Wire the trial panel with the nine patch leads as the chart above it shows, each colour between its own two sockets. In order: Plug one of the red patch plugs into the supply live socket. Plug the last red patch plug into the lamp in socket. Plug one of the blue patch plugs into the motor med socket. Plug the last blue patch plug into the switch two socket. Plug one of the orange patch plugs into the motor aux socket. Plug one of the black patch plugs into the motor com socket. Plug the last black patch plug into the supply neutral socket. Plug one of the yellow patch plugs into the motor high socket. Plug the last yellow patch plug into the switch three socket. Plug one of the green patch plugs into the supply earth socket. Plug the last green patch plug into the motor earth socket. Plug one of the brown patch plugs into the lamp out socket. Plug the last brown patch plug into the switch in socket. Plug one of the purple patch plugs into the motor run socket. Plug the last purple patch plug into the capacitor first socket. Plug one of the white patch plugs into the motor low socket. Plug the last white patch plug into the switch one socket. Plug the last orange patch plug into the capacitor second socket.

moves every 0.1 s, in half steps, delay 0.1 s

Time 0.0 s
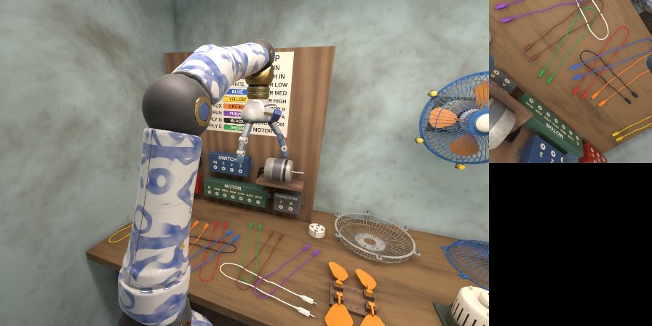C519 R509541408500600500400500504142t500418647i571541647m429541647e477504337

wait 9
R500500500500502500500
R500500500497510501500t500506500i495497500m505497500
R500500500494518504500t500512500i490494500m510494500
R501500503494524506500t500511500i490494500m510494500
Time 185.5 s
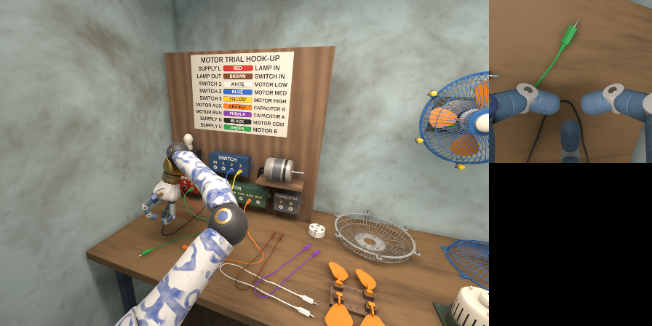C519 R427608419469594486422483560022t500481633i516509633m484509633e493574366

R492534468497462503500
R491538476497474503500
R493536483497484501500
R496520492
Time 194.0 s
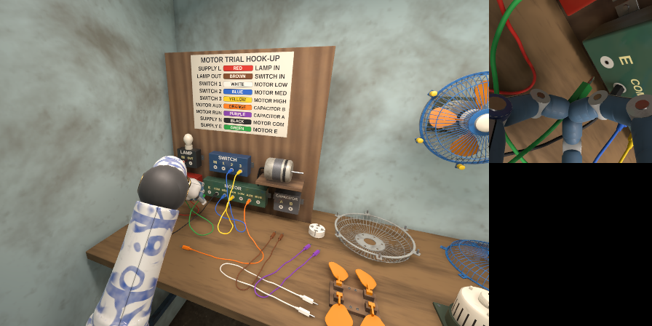C519 R453613471526573563594466500001t500491633i505503630m492506633e461545356

R502502507t500505497i497498498m506494495
hold
hold
R501498504
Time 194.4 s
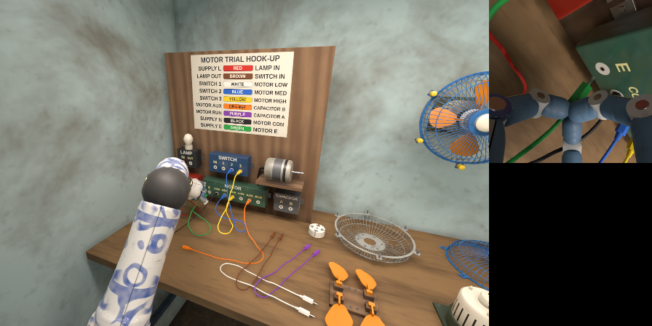C519 R454614473528572563594465498001t500491633i505503630m492506633e461547359

R502496507499502502500
R501496509497504501500
R502496507497504501500
R502498507
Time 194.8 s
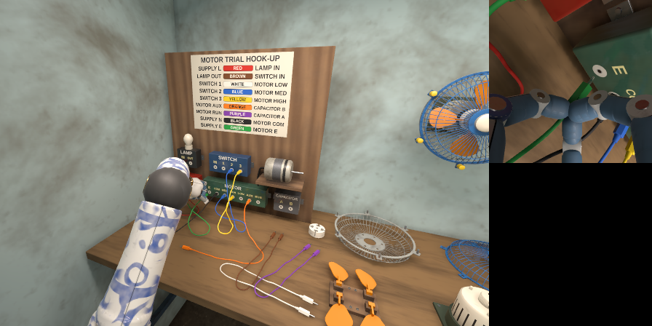C519 R455614474529573562594466497001t500491633i505503631m492506633e461548360

R504498508
R503500510
R503498510
R503498510
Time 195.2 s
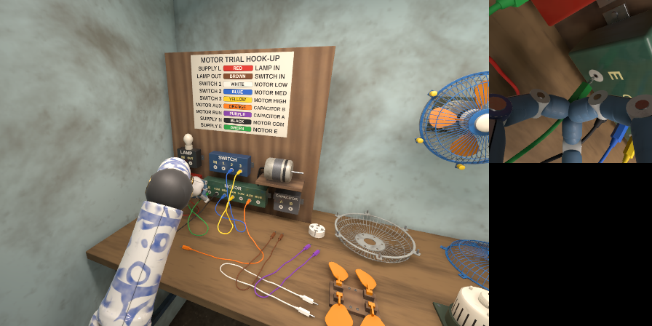C519 R455614476529573561594466496001t500491633i505503631m492506633e462549362

R504500508
R504500508
R504500508t500506496i496498498m508494494
Ri495497497m509494493
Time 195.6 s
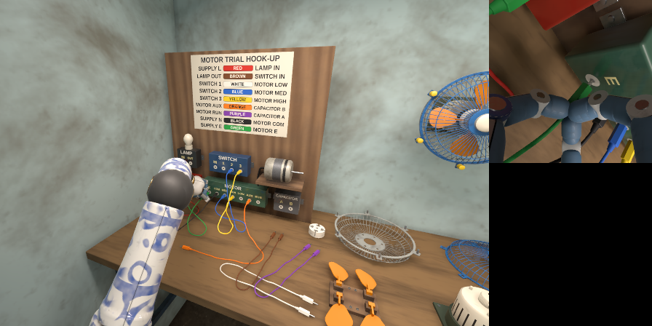C519 R456614478529573561594466497001t500491633i505503630m492506633e462550363

R502500505t500507495i494497496
hold
hold
hold
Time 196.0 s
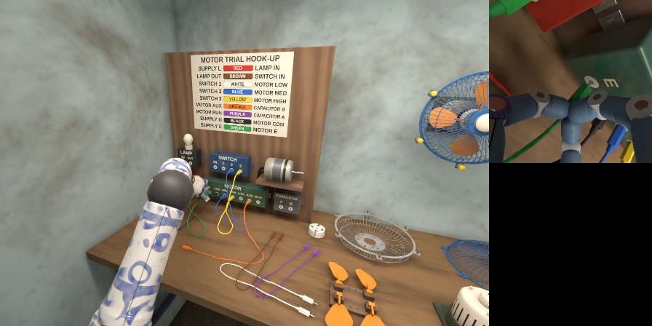C519 R456613478529573561594466497001t500491633i505503630m491505633e462551363

R505500504t500509493i492495494m512492490
R507500504503500499500t500516488i484491486m520488481
R506500506t500522480i477487475m527484469
R504500508i477487475
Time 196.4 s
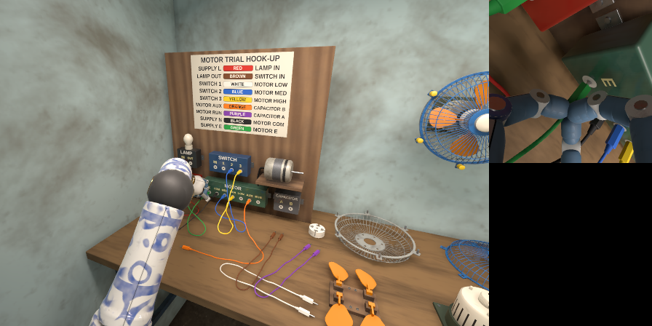C519 R456613478529573562594466496000t500491633i505503630m492506633e462550363

R506500508t500523480m527483468
R507502511
R506502513503502499500
R508500513
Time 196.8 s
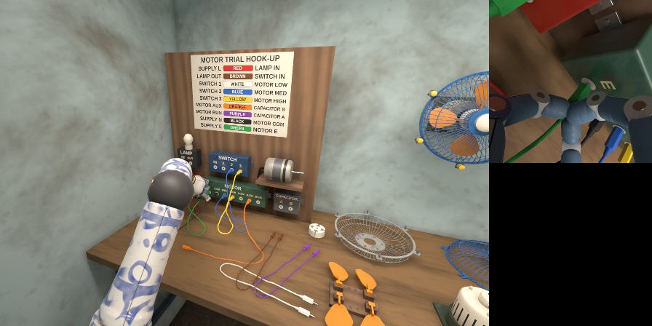C519 R456613479529573562594466496000t500491633i504503629m491506633e462551364

R509500516
R511500517
R511502518
R509500516
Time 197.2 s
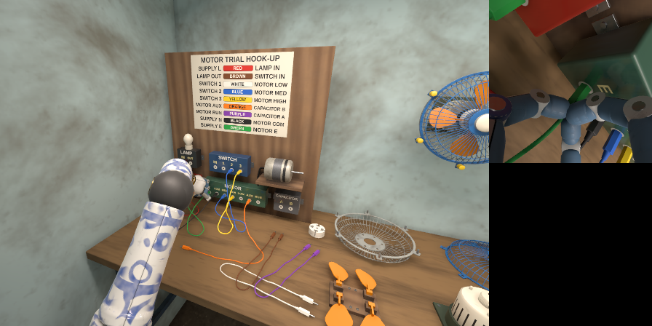C519 R457613480530572562594465496000t500491633i503503629m491506633e462552365

hold
hold
R506500508t500523480i479487477m528484469
R505500504t500517486i485491485m522487478e509502499
R504500501t500504495i498498497m508495492e509502499
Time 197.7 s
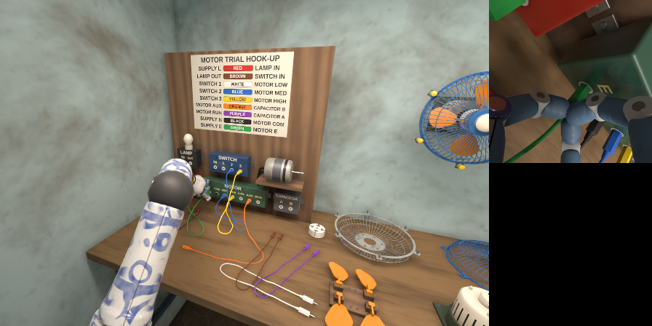C519 R457613480530572563594465496000t500491633i503503629m491506633e462552364

R504500501500500500500t500495499i509504503m497501499e503500499
R502500501t500494499i511506503m495503499
R499496496i509505503m494503500
R498484480
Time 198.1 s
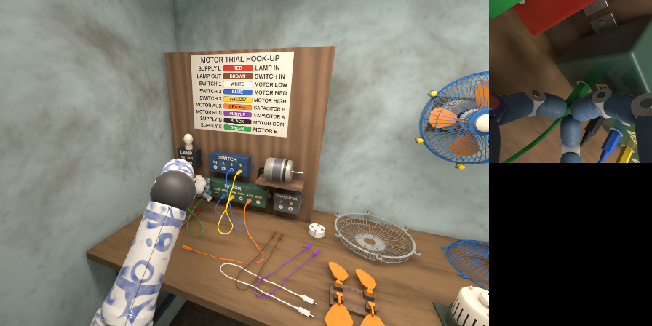C519 R457613480530572563594465496010t500486632i511506631m489507632e463551364

R498472463m498501501
R505466447499500502500
R516468436497500503500t500497500i503502500m498501500
R532470426495502502500
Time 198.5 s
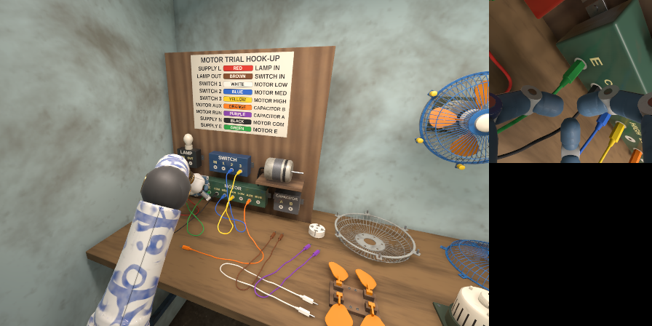C519 R458608471529572563594466496016t500484632i514507632m486508633e462546357

R544474420m498501500
R556480416493500502500e495466416
R565486414493500502500e490472418
R574492420492500504500
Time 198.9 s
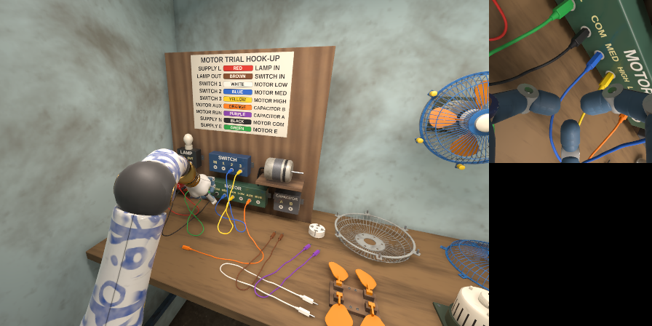C519 R466603456529574561594466496021t500482632i516509632m484509633e460538340

R576496425492502504500
R581500428492502504500
R585506432492500504500
R588510439492500504500e498496474
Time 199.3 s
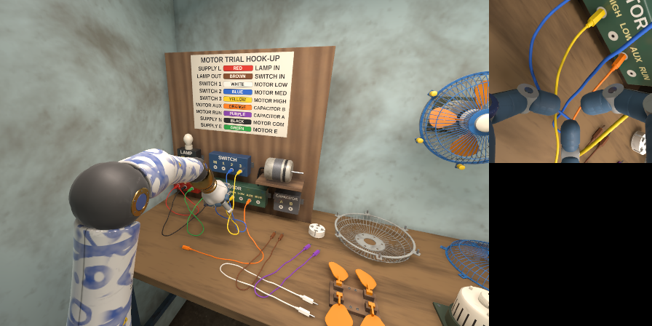C519 R484602438527577557595469497021t500481632i516509632m484509633e455533325

R593514443493502502500e518500479
R595520450493502502500
R593526456493500502500
R589532467493500502500
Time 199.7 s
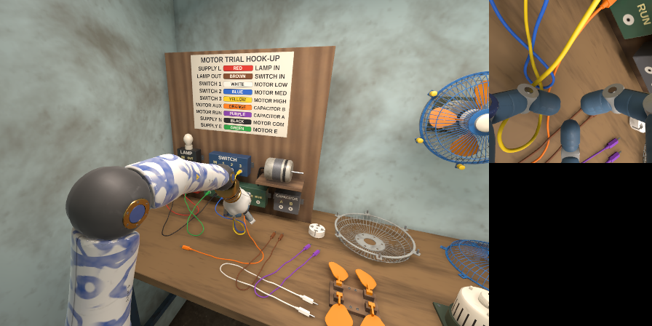C519 R504606427526580554595470498021t500481632i516509632m484509633e458533320

R581536475495502502500
R568540487495502502500
R554540497
R537540504498500499500
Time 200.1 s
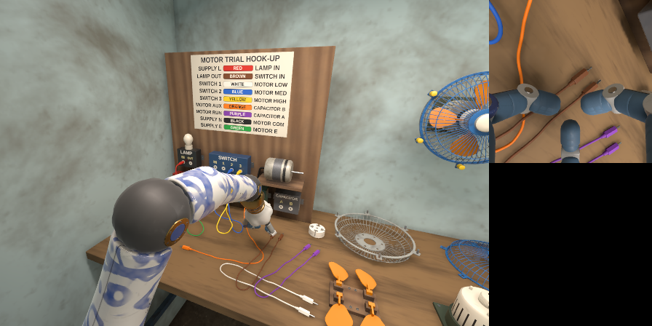C519 R520614422524583550596472499021t500481632i516509632m484509633e471537320

R523536508
R511522506
hold
hold
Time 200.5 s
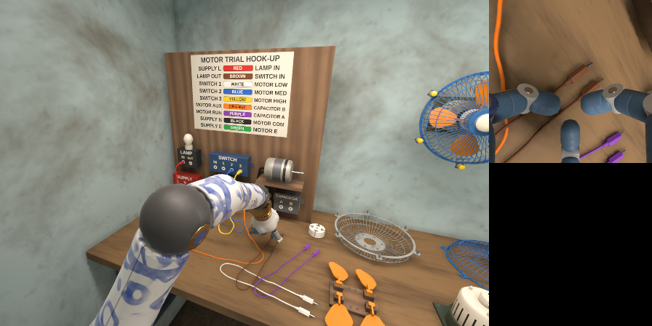C519 R525620424524583550596472499021t500481632i516509632m484509633e478540322

hold
hold
R503508510500502500500
R509516518500504500500
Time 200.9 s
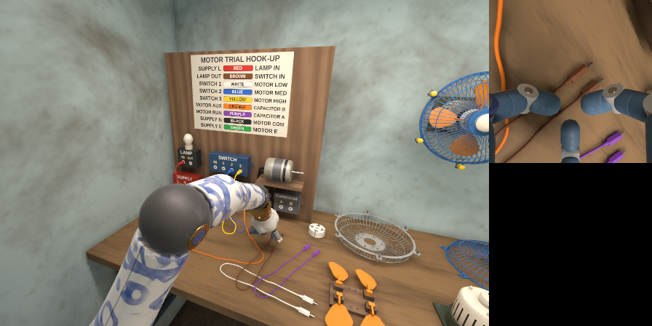C519 R525620424525583550596472499021t500481632i516509632m484509633e478540322

R511524525500504500500
R511528525
R511530525501502498500
R510528520503504499500
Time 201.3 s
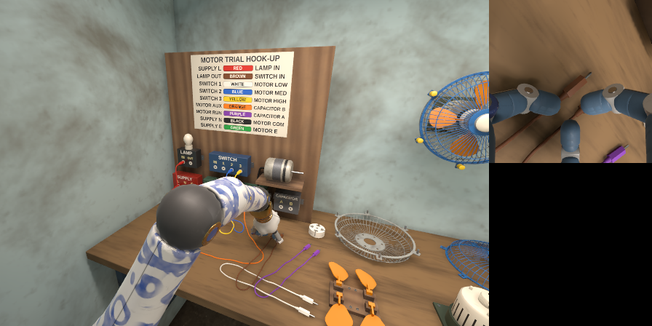C519 R527625428526583549596472497021t500481632i516509632m484509633e481542327

R506526513
R504522506
R501516503
R501512503
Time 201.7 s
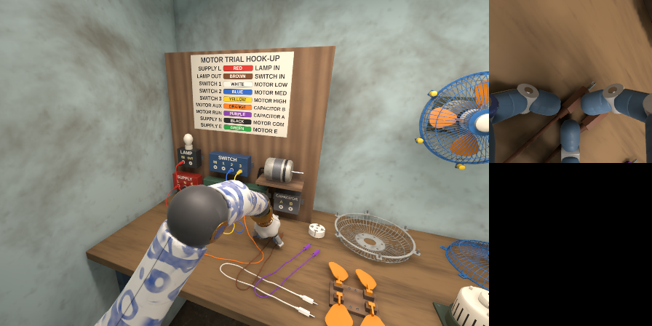C519 R528631432527583550596472495021t500482632i516509632m484509632e483544331

hold
Rt500502501i498499500m502499500
Rt500505501i496498500m504497500
hold
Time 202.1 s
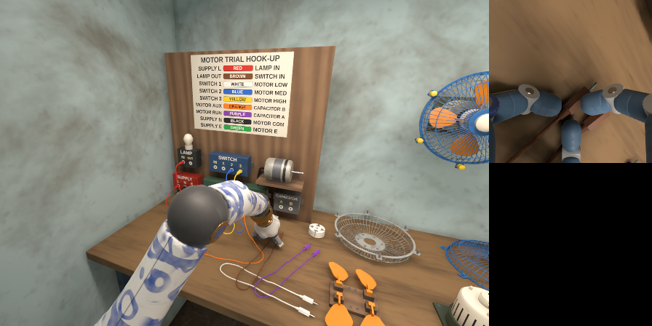C519 R528631432527583549596472495019t500483632i516509632m485510632e484545332

Rt500504500i496498500m503497500
R502508501t500504500i496498500m503497500
Rt500503501i496498501m503497501
Rt500503501i496498500m503497501
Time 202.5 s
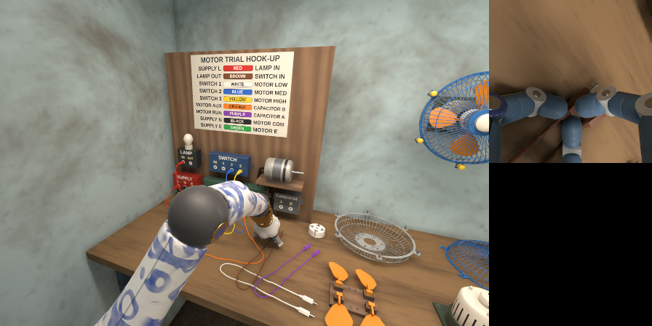C519 R528631432526583550596472495009t500489632i511507632m489508632e484545332

Rt500501500i498499499m501498499
Rt500503498i494496496m505496496
hold
hold
